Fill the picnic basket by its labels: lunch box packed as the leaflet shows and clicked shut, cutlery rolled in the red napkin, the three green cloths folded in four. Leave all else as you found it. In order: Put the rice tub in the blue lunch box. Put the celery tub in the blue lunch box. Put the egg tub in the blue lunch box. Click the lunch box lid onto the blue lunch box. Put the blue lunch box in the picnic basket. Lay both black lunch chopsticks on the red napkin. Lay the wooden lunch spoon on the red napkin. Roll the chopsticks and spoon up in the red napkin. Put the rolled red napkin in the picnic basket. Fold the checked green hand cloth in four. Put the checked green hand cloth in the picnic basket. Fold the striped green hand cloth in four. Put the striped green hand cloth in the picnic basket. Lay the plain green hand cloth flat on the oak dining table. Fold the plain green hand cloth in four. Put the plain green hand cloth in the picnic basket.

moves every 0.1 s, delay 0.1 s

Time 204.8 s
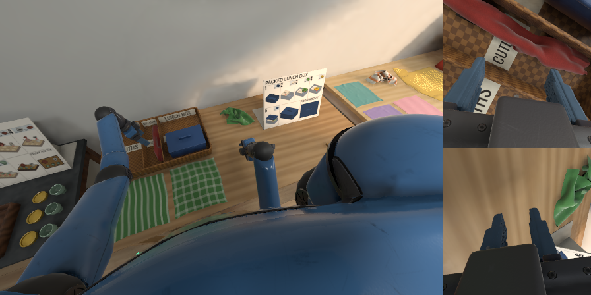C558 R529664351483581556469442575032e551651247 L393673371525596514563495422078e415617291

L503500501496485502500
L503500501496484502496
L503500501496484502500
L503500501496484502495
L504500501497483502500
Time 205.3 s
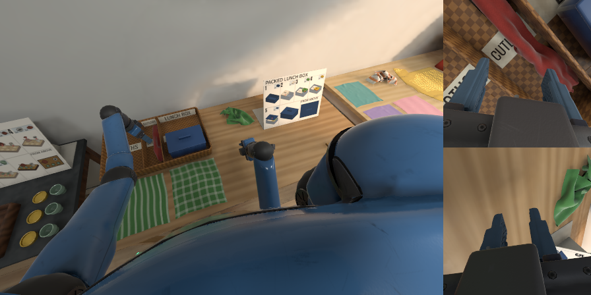C558 R529664351483581556469442575032e551651247 L395673372517598514583493445069e418619291

L503500501497483502496
L503500501496483501500
L503499501496484501495
L503499501496484502500
L503500501496484502496
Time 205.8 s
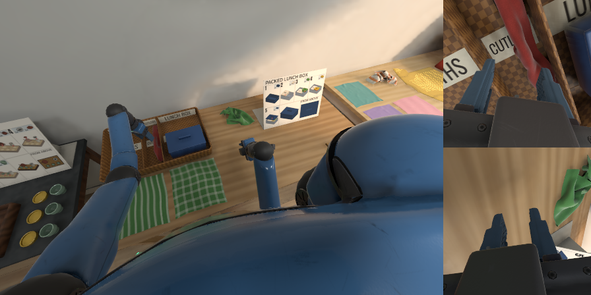C558 R529664351483581556469442575032e551651247 L397673372511599511597493475055e421619292

L503500500496485502500
L503500500497485502496
L504500500497486501500
L503500500497487501497
L502499501497487502500
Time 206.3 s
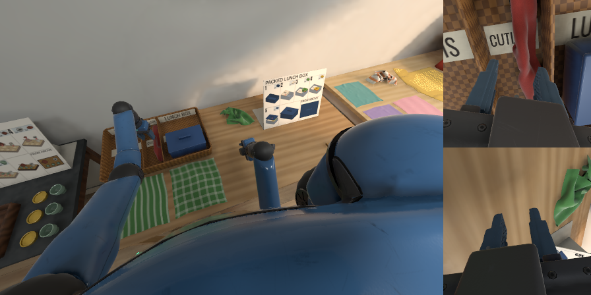C558 R529664351483581556469442575032e551651247 L398673373505600506600495505047e423618294

L502499501497488502500
L503499500498489501500
L503500500498490501495
L502501500498491501500
L501503500498493501500
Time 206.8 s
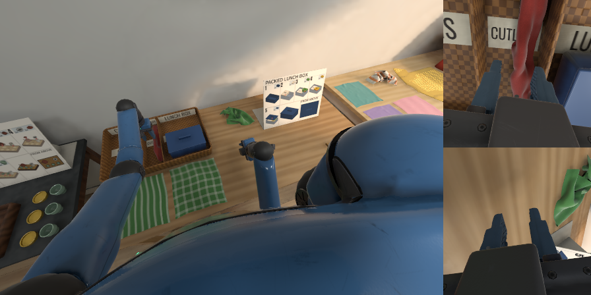C558 R529664351483581556469442575032e551651247 L400673373501600502596499529039e425616296

L501506500499496500500
L500509500
L500513500
L500515500
L500517500
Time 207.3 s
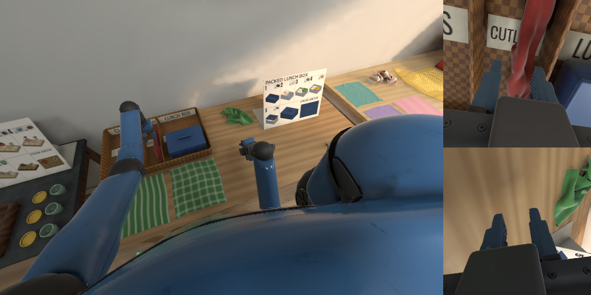C558 R529664351483581556469442575032e551651247 L400678373500600500594500534039e425615297

L500519500
L500518500
L500517500
L500515500
L500512500
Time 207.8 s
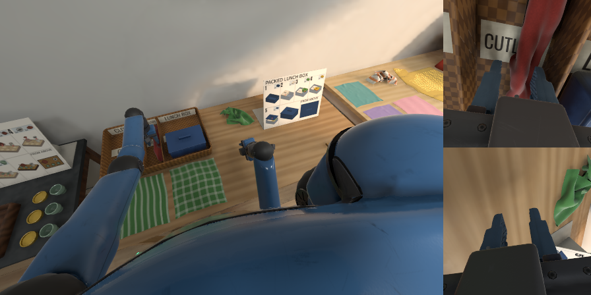C558 R529664351483581556469442575032e551651247 L400688373500600500594500534039e424612299

L500507500
hold
hold
hold
L501500500500500500497
L502500500
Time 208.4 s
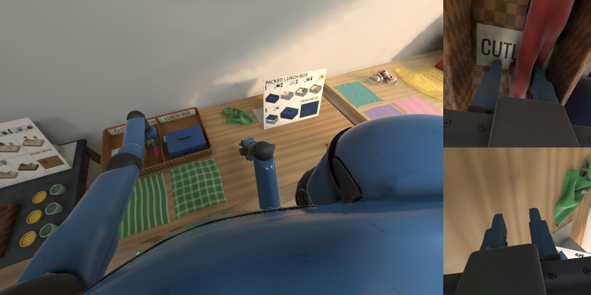C558 R529664351483581556469442575032e551651247 L400691373500600500594500534039e424610300

L502499500500500500496
L502499500
hold
L500500500500500500497
hold
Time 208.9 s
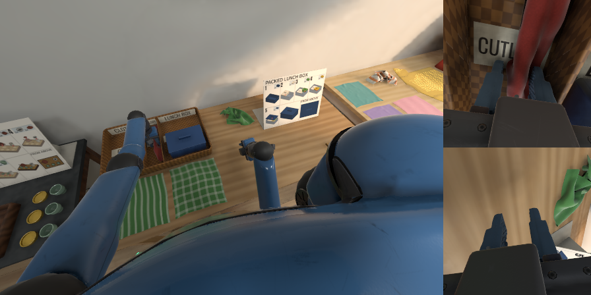C558 R529664351483581556469442575032e551651247 L401691373500600500594500534035e424611300

L500499500500500500497
hold
L500500500500500500497
hold
L500499500500500500497
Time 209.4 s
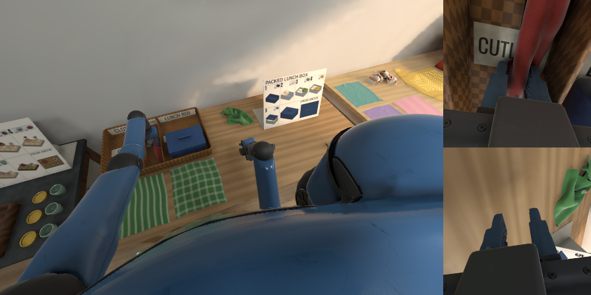C558 R529664351483581556469442575032e551651247 L401691373500600500594500534026e424610300

hold
L500500500500500500497
hold
L500500500500500500497
hold
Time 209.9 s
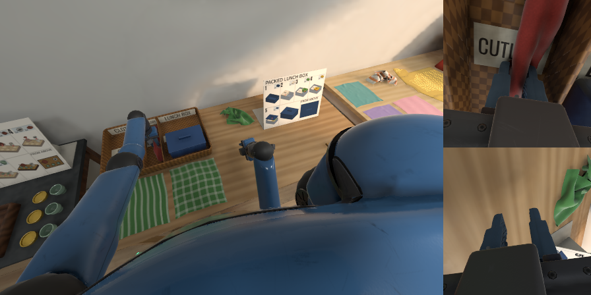C558 R529664351483581556469442575032e551651247 L401691373500600500594500534018e424610300

L500500500500500500497
hold
hold
hold
hold
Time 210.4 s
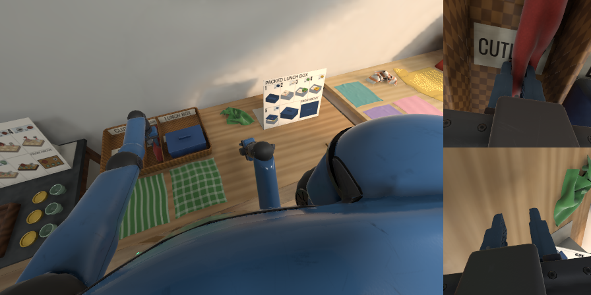C558 R529664351483581556469442575032e551651247 L401691373500600500594500534016e424610300

L500495499
L500489499
L500485499
L500483498
L499480498
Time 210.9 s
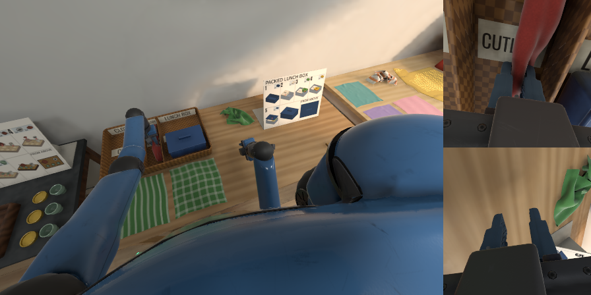C558 R529664351483581556469442575032e551651247 L401685373500600500594500534016e425614297

L499479499
L499479499
L499479499
L499480499
L500482499
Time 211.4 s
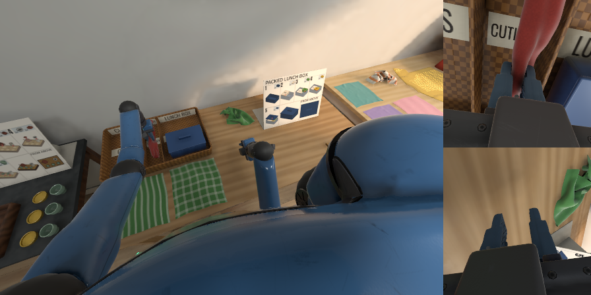C558 R529664351483581556469442575032e551651247 L400675372500600500594500534016e425616296

L500485499
L500488499
L500493499
hold
hold
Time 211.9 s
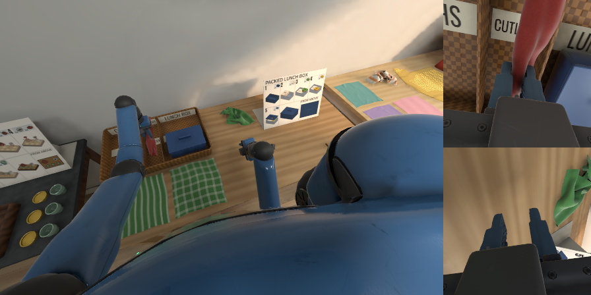C558 R529664351483581556469442575032e551651247 L400668372500600500594500534016e425616296

hold
L500499500
R500499500
R500497500 L500496500
R500492500e500492500 L500491500e500492500
R500486500e500484499 L500486500e500484500
R500481500e500480499 L500481499e500480500
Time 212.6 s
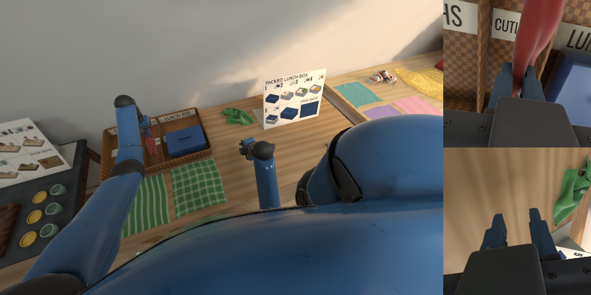C559 R529663351483581556469442575032e551650247 L400668372500600500594500534016e425615296

R500477499e500480501 L500477499e500480500
R500474499e500480503 L500474500e500479500
R500476500e500480502 L500475500e500479500
R500479500e500480501 L500479500e500480500
R500481500e500480499 L500482500e500481500
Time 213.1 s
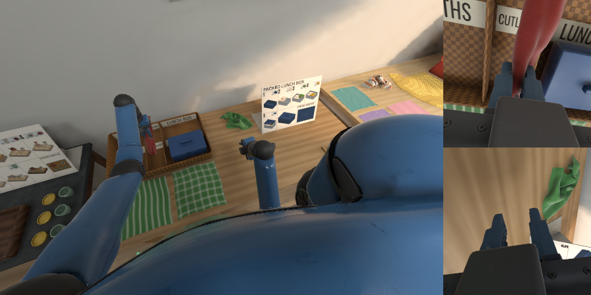C558 R529662351483581556469442575032e551651248 L400667372500600500594500534016e425616296

R500481500e500480499 L500481500e500480500
R500480500e500480500 L500479500e500480500
R500480499e500480499 L500480500e500480500
R500480499e500480499 L500480500e500480500
R500480500e500480500 L500479499e500480500
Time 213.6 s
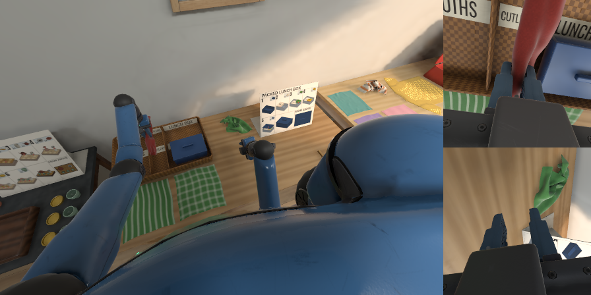C558 R529662351483581556469442575032e551651248 L400667372500600500594500534016e425616296

R501480500e500480500 L500479499e500480500
R501480500e500480500 L500480500e500480500
R500479500e500480500 L500480500e500480500
R500479500e500480500 L500480500e500480500
R500480500e500480500 L500480500e500480500
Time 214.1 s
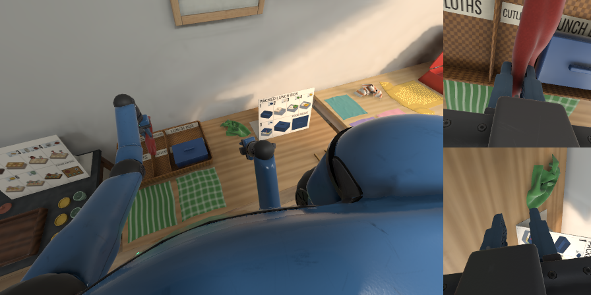C558 R529662351483581556469442575032e551650248 L400667372500600500594500534016e425615296

R500481500e500480499 L500480500e500480500
R500482500e500480498 L500481500e500480500
R500486499e501479496 L500485499e500481499
R500491499e501485497 L500491499e501487499
hold
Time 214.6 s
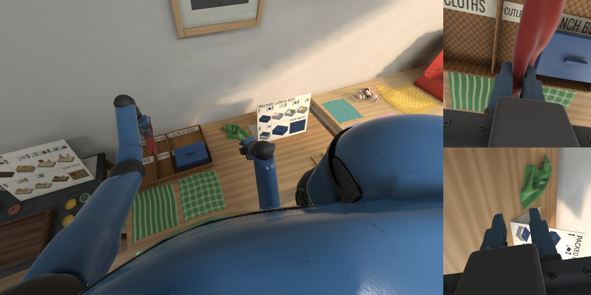C558 R529663351483581556469442575032e551651247 L400668372500600500594500534016e425616296

L501499500
hold
hold
hold
hold
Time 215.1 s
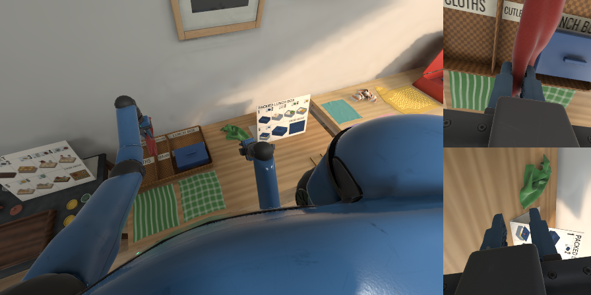C558 R529664351483581556469442575032e551651247 L400669372500600500594500534016e425616296

hold
hold
B500499500
B500497500
B500495500
B499494500
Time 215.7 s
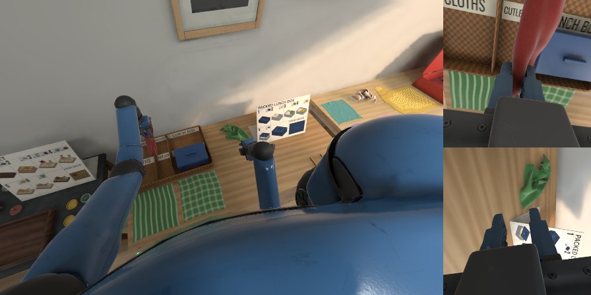C558 R529664351483581556469442575032e552651247 L400669372501600500594499534016e425616296

L501499500 B499493500
B500492500
B500491500
B499491500
B499491500
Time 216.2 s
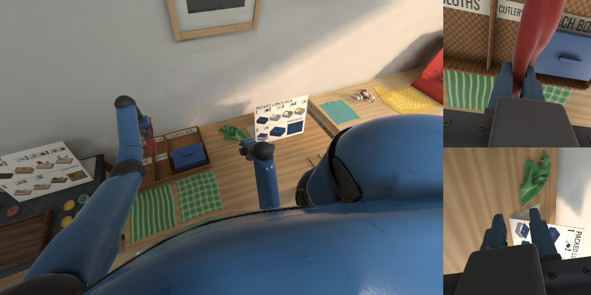C558 R529664351483581556469442575032e551651247 L400668372500600500594500534016e425616296

B499490500
B499490500
B499490500
B500491500
B500491500
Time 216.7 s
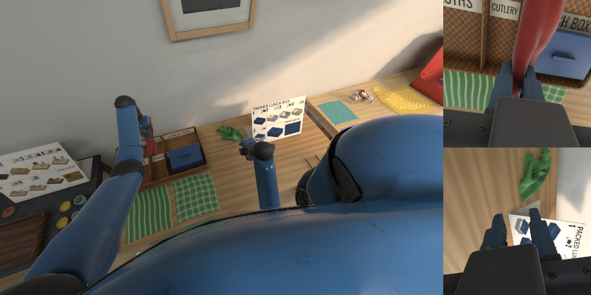C558 R529664351483581556469442575032e552651248 L400668372500600500594500534016e425616296

B500493500
B499494500
B499495500
B500496500
B500497500
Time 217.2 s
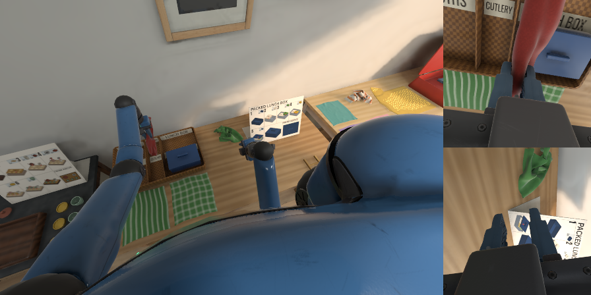C559 R529664351483581556469442575032e551651247 L400669372500600500594500534016e425616296

hold
B500495500
B499486500
B498476501
B498468501
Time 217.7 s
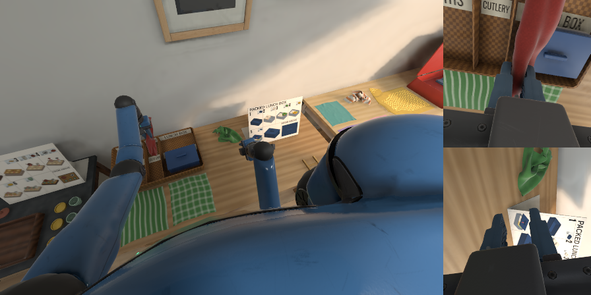C558 R530663351484581556469442575032e555651248 L401669372501600500594499534016e429616297

B498460500
B497453500
B496449500
B496448500
B496448500
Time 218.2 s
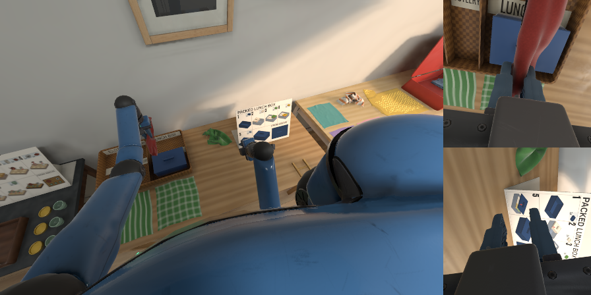C559 R529664351483581556469442575032e551651247 L400668372500600500594500534016e424616296

B497450501
B497453501
B497458500
B497465500
B498473500
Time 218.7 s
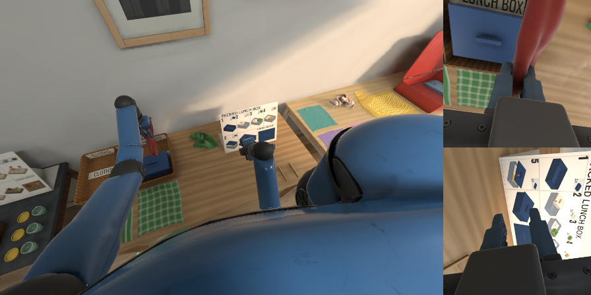C559 R529664351483581556469442575032e551651247 L400668372500600500594500534016e424616296

B499482500
B500492500
hold
hold
hold
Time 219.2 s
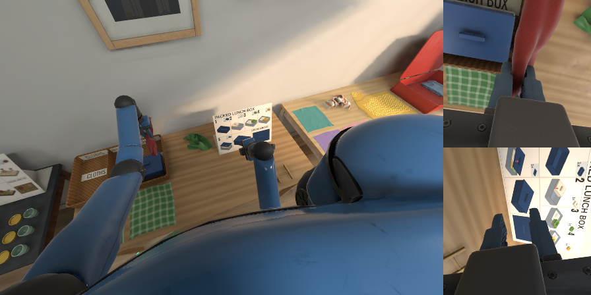C559 R529664351483581556469442575032e551651247 L400668372500600500594500534016e424616296

hold
hold
hold
hold
hold
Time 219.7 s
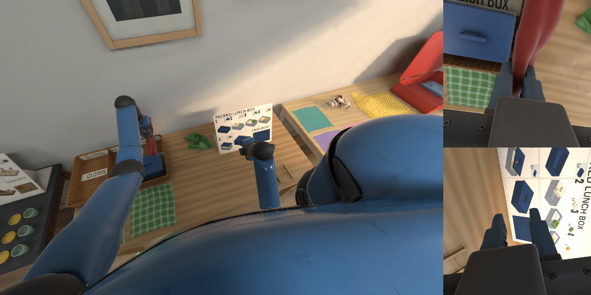C558 R529664351483581556469442575032e551651247 L400668372500600500594500534016e424616296

hold
hold
hold
hold
R503504497498500500500 L509505493500505500500
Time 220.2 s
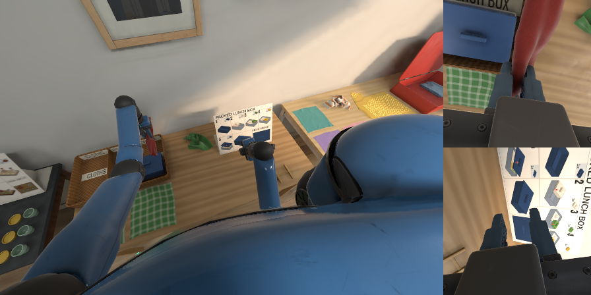C558 R529664351483581556469442575032e552651247 L400669372500600500594499534016e425616296

R504509494496500499500 L516512485500510500500
R504513492494500498500 L519515481500511500500
R505514491493500498500 L519514481500512500500
R507515491493500498500 L520515481500513500500
R507517490492501498500 L521517481500513500500
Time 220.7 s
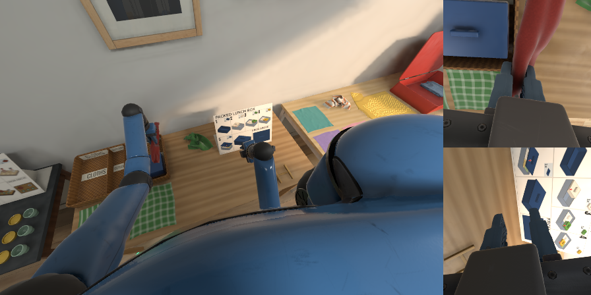C558 R531669348485586549468449580032e551651247 L408674365500600500598500518016e430626288

R507519489491501497500 L522517480500514500500
R508520488491500497500 L522517479500514500500
R508520487491500497500 L522517479500514500500
R508521487490500497500 L522518479499514500500
R509521487490500497500 L522518479499514500500
